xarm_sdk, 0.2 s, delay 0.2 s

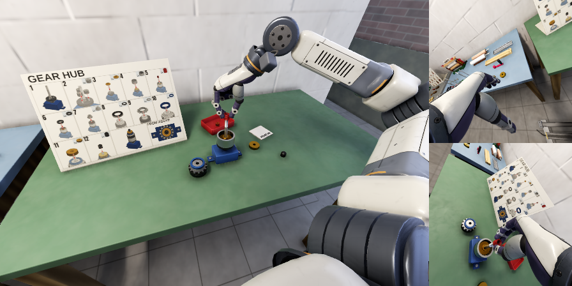R 455 -334 1027, 0 0 -100, 77 64 0, 9, tips 15 34 124, 23 58 125, 6 57 126, -10 41 58, -22 41 53. L 376 499 1090, 0 0 -100, -100 0 0, 96, tips 15 12 123, 21 -106 124, 4 -106 125, -13 -107 122, -28 -104 102. Base. Head -36 41. Camera 119 -49 1292, 62 -44 -65, -58 -81 0
right.set_servo_cartesian([455.2, -333.7, 1027.2, -180.0, -0.1, 129.7])
right.set_gripper_position(81)
right.move_thumb(14.6, 33.8, 124.4)
right.move_index(23.4, 58.4, 125.0)
right.move_middle(6.3, 57.5, 125.8)
right.move_ring(-10.4, 41.5, 58.4)
right.move_little(-21.6, 40.6, 52.9)
left.set_servo_cartesian([375.7, 499.4, 1089.5, -180.0, 0.0, -90.1])
left.set_gripper_position(850)
left.move_thumb(15.0, 12.0, 123.1)
left.move_index(21.1, -105.7, 124.2)
left.move_middle(4.0, -106.2, 125.3)
left.move_ring(-12.6, -106.9, 121.5)
left.move_little(-28.2, -104.4, 102.2)
base.move(0.0, 0.0, 0.0)
head.move(-35.5, 40.7)

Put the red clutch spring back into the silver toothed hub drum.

right.set_servo_cartesian([455.2, -333.7, 1023.2, -180.0, 0.0, 129.7])
right.set_gripper_position(0)
right.move_thumb(14.2, 40.8, 122.5)
right.move_index(23.1, 55.5, 124.3)
right.move_middle(6.0, 53.7, 124.6)
right.move_ring(-10.6, 41.7, 58.3)
right.move_little(-21.2, 40.6, 52.7)
left.set_servo_cartesian([375.6, 499.4, 1089.6, -180.0, 0.0, -90.1])
